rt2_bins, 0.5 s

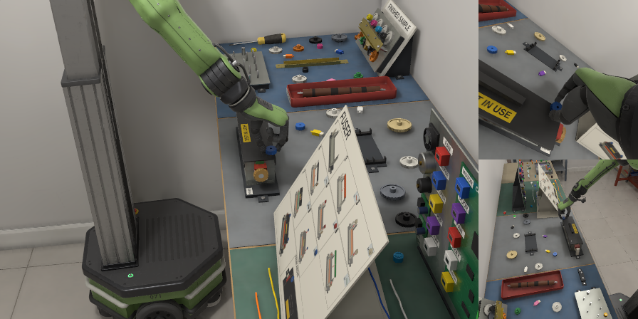R 363 -596 98, 0 1 -100, 100 -5 0, 10, tips 16 28 125, 16 62 126, 7 44 70, -10 41 62. Base. Camera 175 -1815 843, 8 84 -53, 99 -13 -6

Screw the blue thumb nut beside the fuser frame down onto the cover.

0 128 128 128 128 128 128 218 116 121 130 136 136 130 128 128 128 128 128 128 128 128 128
